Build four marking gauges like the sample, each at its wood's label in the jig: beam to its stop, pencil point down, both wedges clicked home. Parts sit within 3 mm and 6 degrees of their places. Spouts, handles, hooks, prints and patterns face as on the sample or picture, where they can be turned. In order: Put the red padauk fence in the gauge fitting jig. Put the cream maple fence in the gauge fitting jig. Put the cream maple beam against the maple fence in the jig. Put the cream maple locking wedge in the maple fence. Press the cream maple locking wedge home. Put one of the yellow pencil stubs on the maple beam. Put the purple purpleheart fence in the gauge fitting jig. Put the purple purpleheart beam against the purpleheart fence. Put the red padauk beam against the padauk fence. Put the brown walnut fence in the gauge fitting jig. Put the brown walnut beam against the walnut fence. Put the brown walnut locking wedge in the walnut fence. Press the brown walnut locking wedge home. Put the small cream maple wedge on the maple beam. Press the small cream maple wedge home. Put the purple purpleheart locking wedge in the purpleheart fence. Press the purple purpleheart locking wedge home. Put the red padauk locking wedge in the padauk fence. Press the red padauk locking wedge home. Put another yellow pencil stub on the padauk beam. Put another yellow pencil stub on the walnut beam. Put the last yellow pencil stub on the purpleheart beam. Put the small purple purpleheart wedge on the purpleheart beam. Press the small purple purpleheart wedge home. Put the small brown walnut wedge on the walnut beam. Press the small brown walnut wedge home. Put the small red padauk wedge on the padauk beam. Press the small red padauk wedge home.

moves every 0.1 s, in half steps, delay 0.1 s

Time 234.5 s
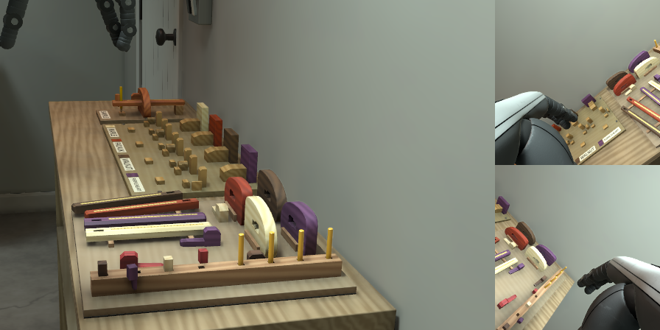C516 R458518438500600500593500538096t515488623i521606624m504606625e394497375 L411511533500600500407500462096t515512623i521394624m504394625e347478583

hold
R500504500 L500504500
R500512500e500512500 L500512500e500526494
R500522500e502524499 L500522500e499548492
R500534500e503536501 L500534500e500562489
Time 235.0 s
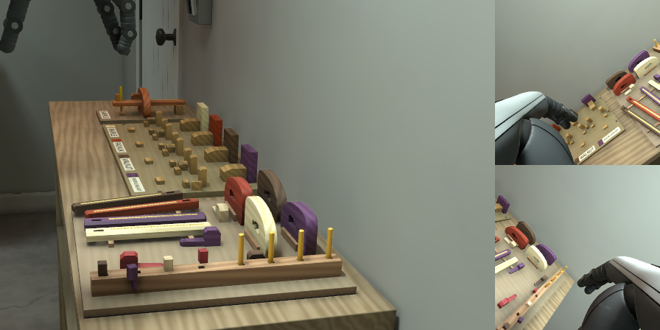C516 R458520438500600500593500538096t515488623i521606624m504606625e394499375 L411513533500600500407500462096t515512623i521394624m504394625e346483582

R500542500e500542500 L502542499e500566489
R500552500e497546499 L500552500e496570491
R500554500e497546499 L500554500e496568491
R500550500e500544500 L500550500e500562494
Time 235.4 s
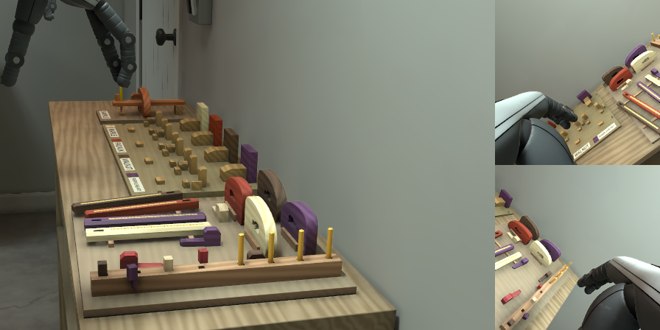C516 R458531438500600500593500538096t515488623i521606624m504606625e394508375 L411523533500600500407500462096t515512623i521394624m504394625e346497580

R500544500e502544499 L500544500e502558495
R500542500e504544498 L500544500e502558495
R500544500e504544498 L500544500e502558495
R500546500e502544499 L500544500e502558495
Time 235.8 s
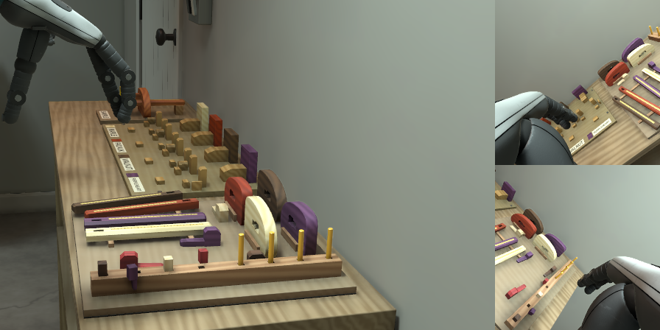C516 R458540438500600500593500538096t515488623i521606624m504606625e394518374 L411533533500600500407500462096t515512623i521394624m504394625e346509579

R500542500e504544500 L500542500e504556494
R500542500e504544500 L500542500e505556496
R502546499e504546498 L500548500e502560495
R502548499e502546499 L500548500e502560495
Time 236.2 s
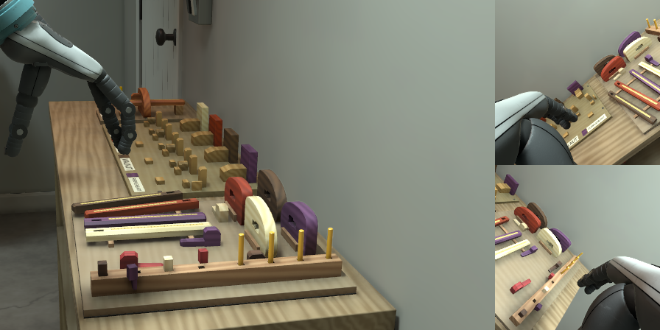C516 R458549438500600500593500538096t515488623i521606624m504606625e395527374 L411542533500600500407500462096t515512623i521394624m504394625e347522578

R500544500e504544498 L500544500e504558494
R498544501e504544498 L500544500e504558494
R500544500e504544498 L500544500e504558494
R500542500e504542498 L500542500e506558493
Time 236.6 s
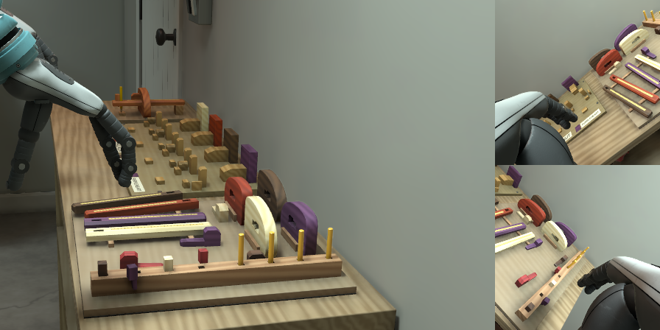C516 R458559438500600500593500538096t515488623i521606624m504606625e395536374 L411552533500600500407500462096t515512623i521394624m504394625e347534577

R500542500e504542498 L500542500e505558491
R500542500e504542498 L500542500e505560491
R500536500e507540497 L500536500e509558490
R500526500e510534498 L500526500e512554488
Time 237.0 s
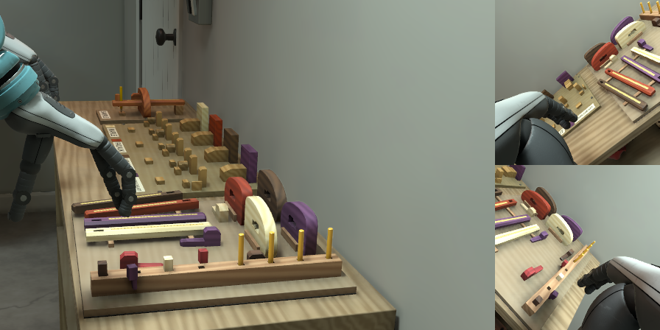C516 R458567438500600500593500538096t515488623i521606624m504606625e396545373 L411560533500600500407500462096t515512623i521394624m504394625e349546575

R500514500e506520500 L500514500e507538486
Le502518488
hold
hold
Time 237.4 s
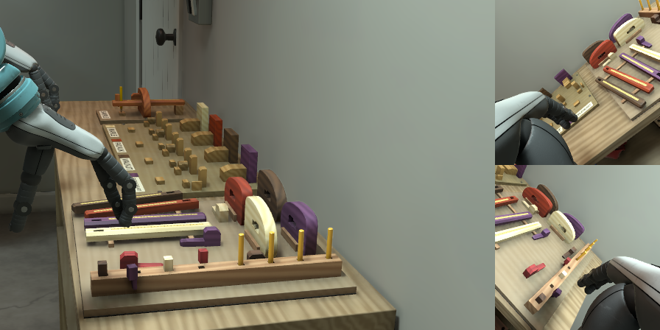C516 R458568438500600500593500538096t515488623i521606624m504606625e397547373 L411561533500600500407500462096t515512623i521394624m504394625e350551573

R500502500
hold
L500500500
R500500500 L500498500
R500498500e506506500 Le511508500
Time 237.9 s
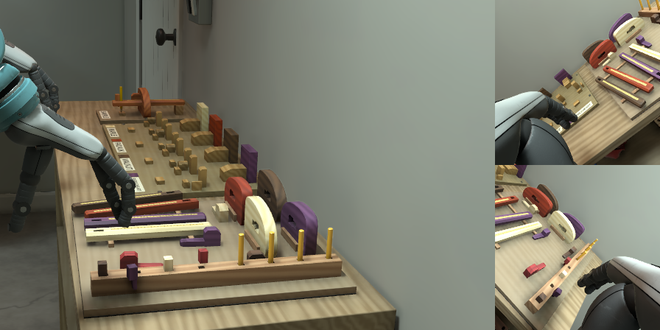C516 R458569438500600500593500538096t515488623i521606624m504606625e397547373 L411561533500600500407500462096t515512623i521394624m504394625e350551573

Re511514500 Le517510504
Re515520500 Le526498520
Re518522501 L500498500e530478535
Re520524502 Le532470541
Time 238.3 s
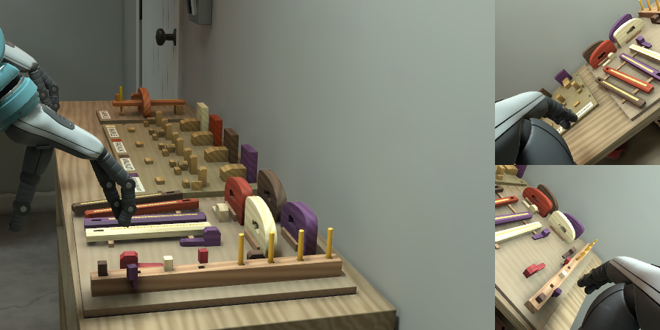C516 R458569438500600500593500538096t515488623i521606624m504606625e400551373 L411562533500600500407500462096t515512623i521394624m504394625e354551577

Re522526502 L500498500e532472536
Re523526503 Le530476531
Re523526503 Le528478525
R500500500e521524504 L500500500e524482520
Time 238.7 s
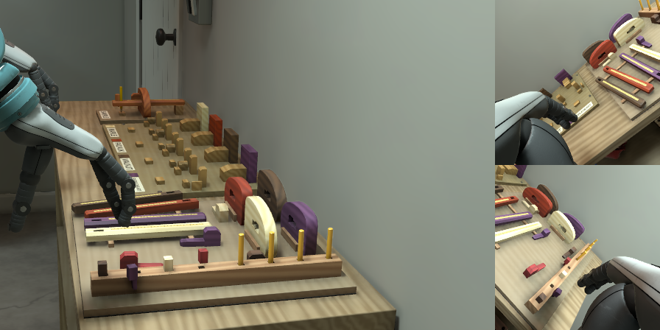C516 R458568438500600500593500538096t515488623i521606624m504606625e404556373 L411561533500600500407500462096t515512623i521394624m504394625e360545584

Re519522505 Le520486516
R500502500e517518504 Le516490513
Re512514504 L500502500
hold
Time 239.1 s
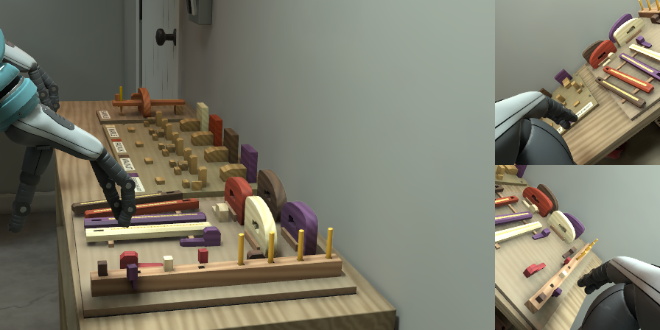C516 R458569438500600500593500538096t515488623i521606624m504606625e408560374 L411562533500600500407500462096t515512623i521394624m504394625e364543586

hold
hold
hold
hold
hold
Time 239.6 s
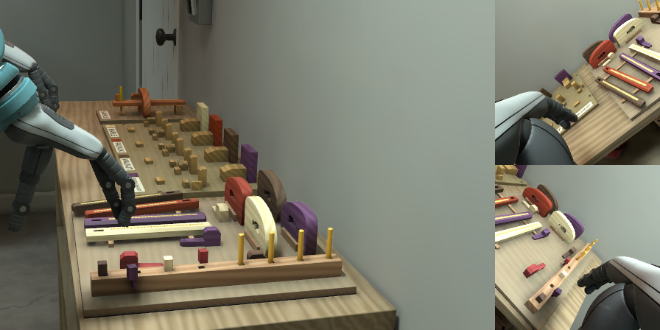C516 R458569438500600500593500538096t515488623i521606624m504606625e408560374 L411562533500600500407500462096t515512623i521394624m504394625e364544586

hold
hold
Ri501500500m501500500
Ri502500500
Ri502500500m502500500
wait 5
B502503501
B506509502
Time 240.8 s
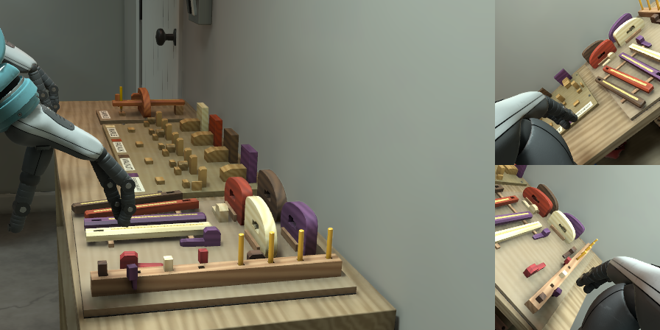C516 R458569438500600500593500538096t515488623i523606624m506606625e408561375 L411562534500600500407500462096t515512623i521394624m504394625e364544587

B511516504
B516523505
B520529507
B524535508
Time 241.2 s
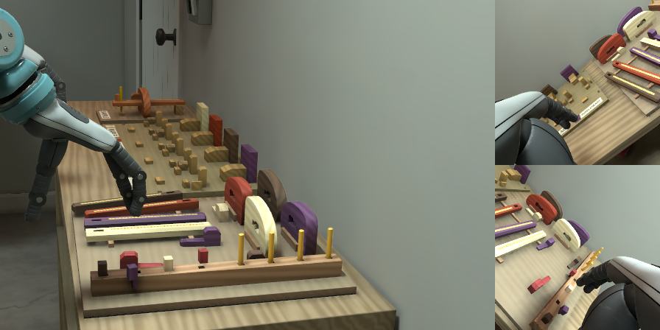C516 R461569451500600500592500539096t515488623i523605624m506606625e412561387 L413562546500600500408500461096t515512623i521394624m504394625e365544598

B528540509
B531544510
B534549511
B536552512
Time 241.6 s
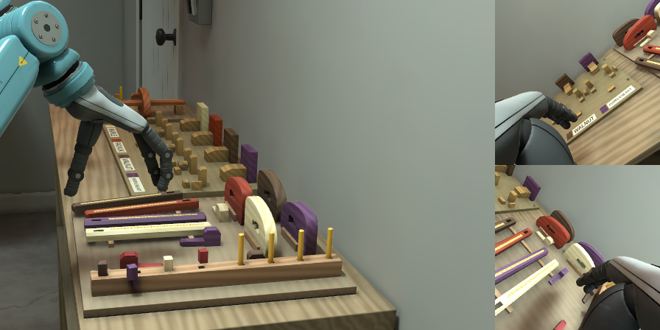C516 R466569478500600500591500542096t515488623i523605624m506606625e419561413 L415562572500600500409500458096t515512623i521394624m504394625e366544622

B538555513
B539557514
B539558514
B539558513
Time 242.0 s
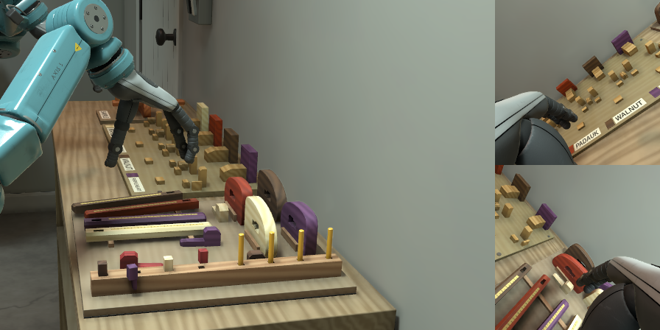C516 R472569514500600500589500546096t515488623i523606624m506606625e428561446 L417562605500600500411500454096t515512623i521394624m504394625e366544654

B539557513
B538555513
B537553513
B535551512
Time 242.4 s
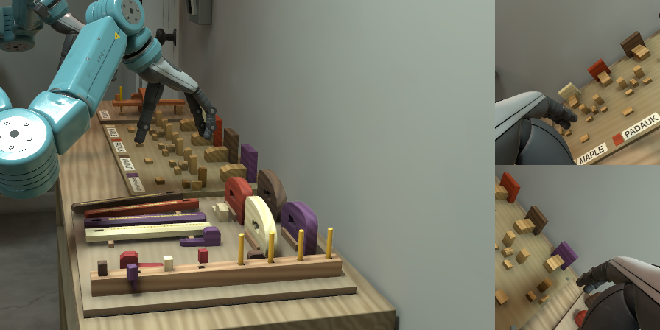C516 R476569549500600500587500549096t515488623i523606624m506606625e435561480 L418562638500600500413500451096t515512623i521394624m504394625e364544684

B532547511
B529542510
B526537508
B522531507
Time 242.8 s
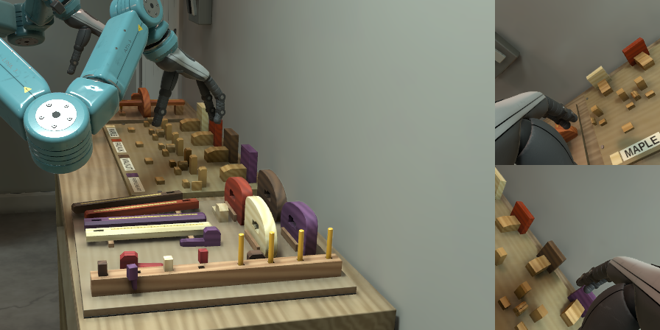C516 R479569576500600500586500552096t515488623i523606624m506606625e439561506 L417562663500600500414500448096t515512623i521394624m504394625e363544708

B517525506
B513519505
B509512503
B504505501
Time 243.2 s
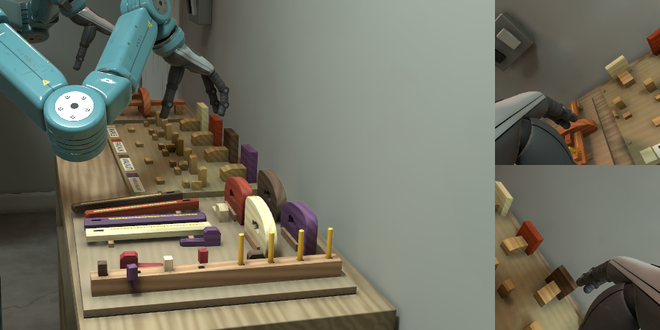C516 R479569589500600500585500553096t515488623i523606624m506606625e441561518 L417562675500600500415500447096t515512623i521394624m504394625e361544719

hold
hold
hold
hold
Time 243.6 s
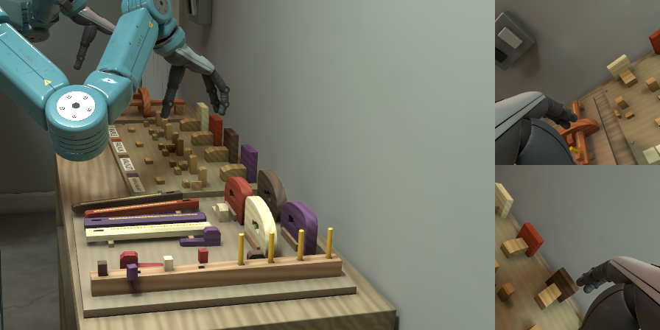C516 R479569589500600500585500553096t515488623i523606624m506606625e441561518 L417562675500600500415500447096t515512623i521394624m504394625e361544719

hold
hold
R504500490500502500500t500504501i500493501m500496500
R509502475t500509501i500487501m500490500
R518506449500506500500t500511501i501486501m500488500
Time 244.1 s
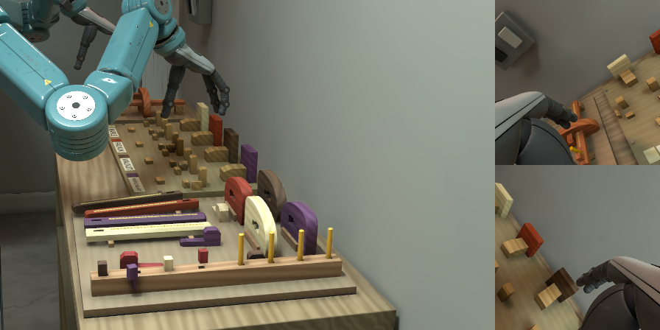C516 R480569588500600500585500552096t515490624i523601625m506604625e440560516 L417562675500600500415500447096t515512623i521394624m504394625e361544719

R526508428500508500500t500513500i501489500m500488500
R535508412500510500500t500512500i500489500m500488500
R537508402501512497500t500512500i500489500m500488500e450502452
R539510397501512497500t500513500i500489500m500488500e448514463
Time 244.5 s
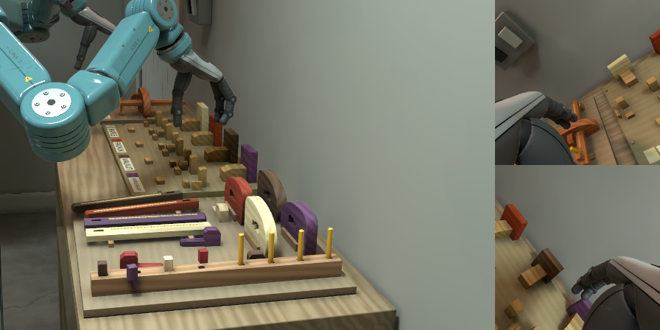C516 R486570572500600500588500547065t515506624i524584626m506588625e431558505 L417562675500600500415500447096t515512623i521394624m504394625e361544719

R537512396500512500500t500511500i500488500m500488500e456518477
R539510397497514499500t500510500i500495500m500488500
R539510397497514499500t500509500i500494500m500495500
R539510397499512498500t500503500m500495500
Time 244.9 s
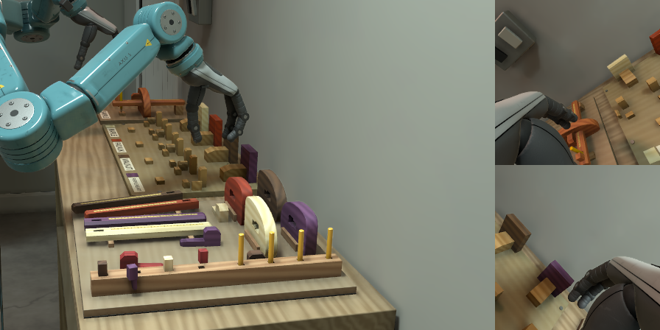C516 R494572551501600501592499539038t515519624i524573626m506573625e423562501 L417562675500600500415500447096t515512623i521394624m504394625e361544719

R537510398499512498500t500503500
R534510406499512498500t500508499i499495499m500494499
R531508418500510500500t500501500i500500499m500499500
R523506441500508500500t500499500i500501500
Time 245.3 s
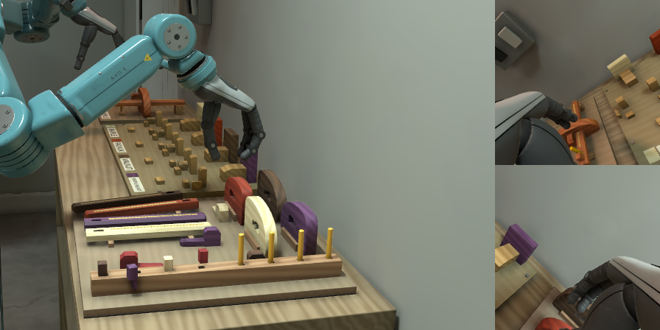C516 R501574530502600501595498531027t515526624i523568625m506568625e420563500 L417562675500600500415500447096t515512623i521394624m504394625e361544719

R515504463t500498500
R506502484497502499500t500499500
hold
R500500500
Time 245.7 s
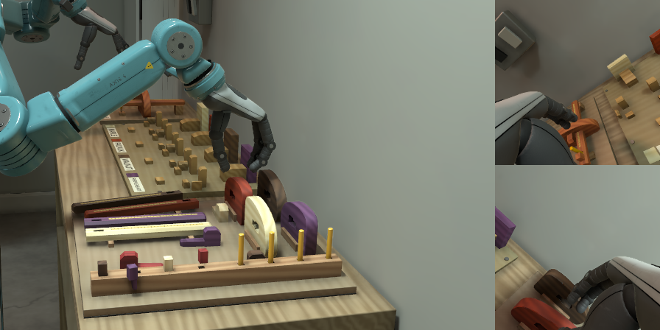C516 R504575523502600501596498529030t515524624i524570625m506569625e420562499 L417562675500600500415500447096t515512623i521394624m504394625e361544719

hold
hold
R500508500
R500518500
R500532500500502500500
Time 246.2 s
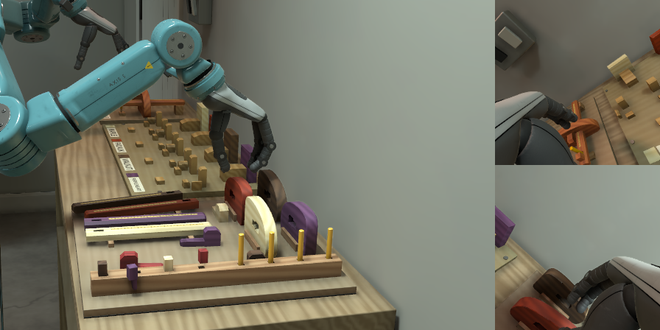C516 R504576523502600500596498529030t515524624i524570625m506569625e419563500 L417562675500600500415500447096t515512623i521394624m504394625e361544719

R500540500
R501534502
R500524500
R500512500
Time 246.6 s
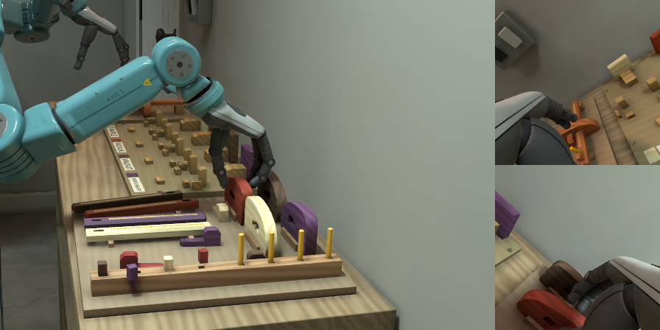C516 R504583523502600500596498528030t515524624i524570625m506569625e417566501 L417562675500600500415500447096t515512623i521394624m504394625e361544719

hold
hold
Rt500502500i500497500m500497500
R500500500t500505500i500495500m500495500
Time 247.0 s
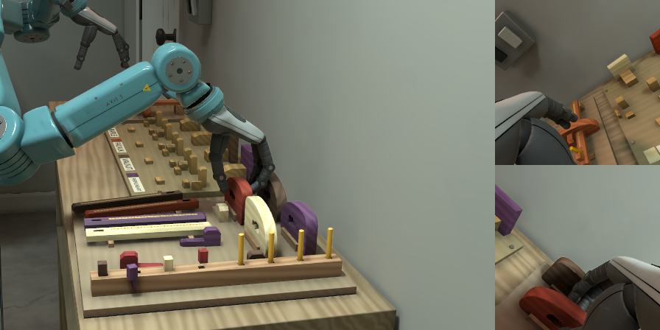C516 R504584523502600500596498528029t515525624i524569625m506569625e417566501 L417562675500600500415500447096t515512623i521394624m504394625e361544719

Ri500495500m500495500
Rt500504500i500495500m500495500
Rt500504500i500495500m500495500
Rt500504500i500494500m500495500
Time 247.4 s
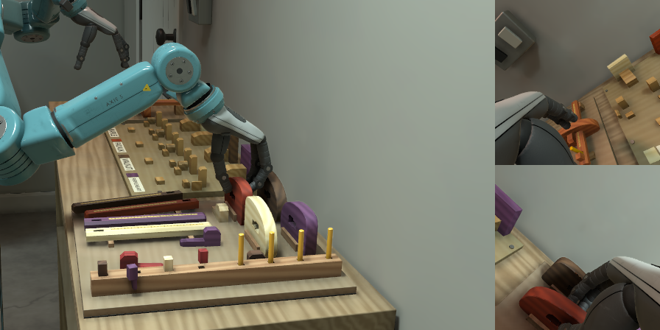C516 R504584523502600500596498528017t515530624i524563626m506562626e417566501 L417562675500600500415500447096t515512623i521394624m504394625e361544719

Rt500504500i500494500m500495500
Rt500501499i500499499m500499499
Rt500506498i499497498m500497498
Rt501512496i499495498m500495497
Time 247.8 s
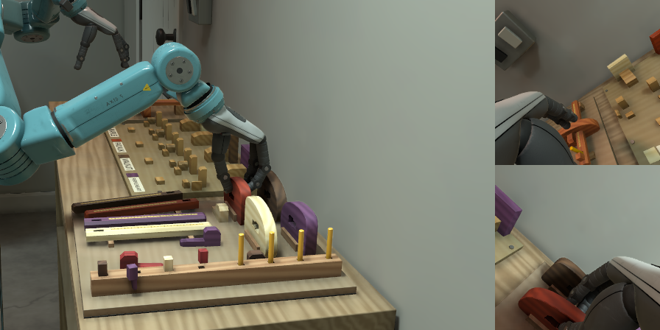C516 R504584523502600500596498528015t515530624i524560625m506560625e417566501 L417562675500600500415500447096t515512623i521394624m504394625e361544719

Rt501515495i499494498m500494497
Rt501514496
Ri499494498
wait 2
R500484500 L503500503501508497500t500495501i500505501m500506500e489490511
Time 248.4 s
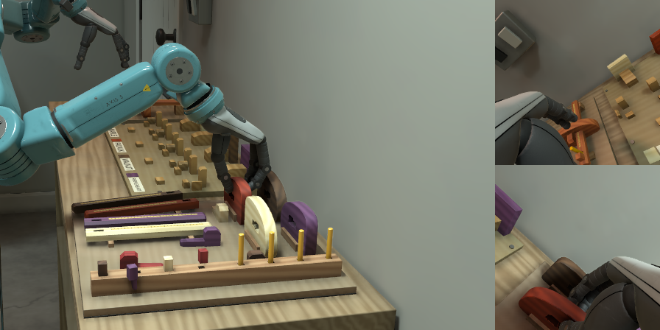C516 R504584523502600500596498528013t515532624i524560625m507560625e417566501 L417562675500600500415500447096t515512623i521394624m504394625e361544719

R500466500500498500500 L506500508502518495500t500489501i500511501m500511500
R499440507500494500500 L512498519505532491500t500489501i500512501m500512500
R494428516500488500500 L517496525505546487500t500487500i500512500m500512500
R486442534500472500500 L522496532505558481500t500488500i500511500m500512500
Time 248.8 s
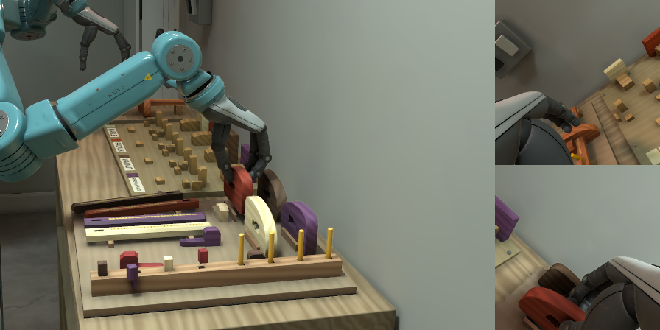C516 R504576524502600501595498531013t515532624i524560625m507560625e421562499 L419562678504600502408505462080t515501624i521407626m504406625e353543724

R477468553500454500500 L523498534504566479500t500488500i500511500m500512500
R471486571498440501500 L525498535502568478500t500488500i500511500m500512500
R466496579498432501500 L526498537498568479500t500489500i500511500m500512500e421498518
R464500584501428502500 L527498539495566478500t500490500i500512500m500512500
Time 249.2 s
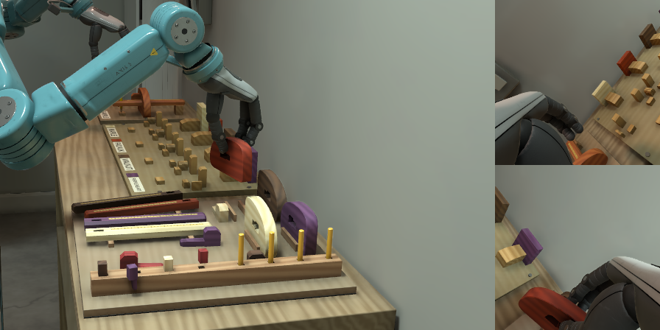C516 R499569536502600500579499561013t515532624i524560625m507560625e424558499 L425561684519598499402519508050t515486625i521421626m504421625e336544729

R464500584501426502500 L528496540493566477500t500491500i500513500m500512500
R466500584501426502500 L528498542491566478500t500491500i500513500m500512500
R466500586501428502500 L531496543490566480500t500490500i500513500m500512500
R465500586500428500500 L530498540486568482500t500489500i500507500m500506500
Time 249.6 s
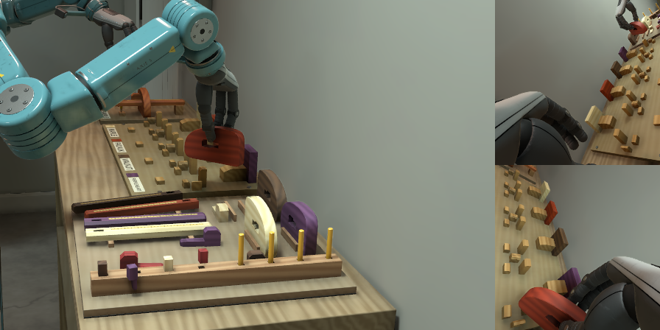C516 R491569554500600500538499593013t515532624i524560625m507560625e430553501 L431560692529594482420534549023t515475625i521437626m504436626e333545729

R465500586500428500500 L531498537484568483500
R466500586501426502500e556500557 L530498535485564485500t501490497i500509497m500505498
R466502586501426502500e558518576 L526498532486556488500t500499500i500501500m500503500
R465500586502426499500e555512581 L519498525490540491500t500494498i500504498m500502499
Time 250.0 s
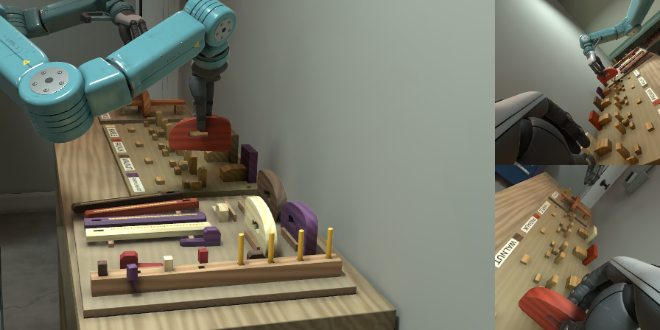C516 R484569571500600500486500599013t515532624i524560625m507560625e441552512 L437559699525587459454548574003t516463623i521446625m504443625e353547723

R465500586500428500500e553494575 L512500514494526496500t501483494i499510496m500504498
R462498585500428500500e551480574 L505500507497512499500t499500500i500499500m500501500
R465500586500428500500e548474578 Lt501493497i500504498m500503499
R465498586500428500500e544470584 Lt500506502i500496501m500497501
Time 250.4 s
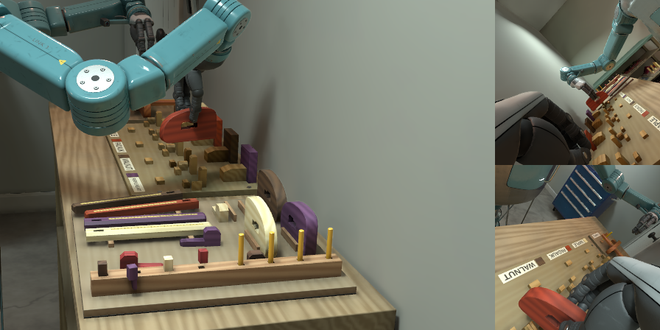C516 R476570589500600500438500579013t515532624i524560625m507560625e452549528 L439559701520584450468554578000t515459622i521447624m504445624e361544719

R464500584500428500500e540468590 Lt500505502
R464500584500428500500e535464594
R464500584500428500500e528458599 Lm500499501
R464500584502428499500e522450604
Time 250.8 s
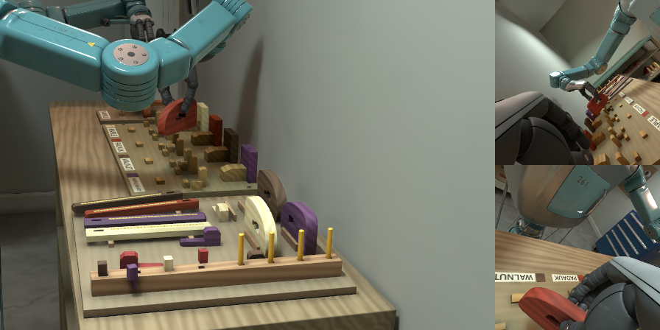C516 R469570607500600500407500537013t515532624i524560625m507560625e460541547 L439559701520585451468553578005t515463624i521444625m504443625e361544720

R464500584502430499500e511450608
R466504579499434498500e502452608
R469512571499440498500e493454598
R478518552502454499500e491466573
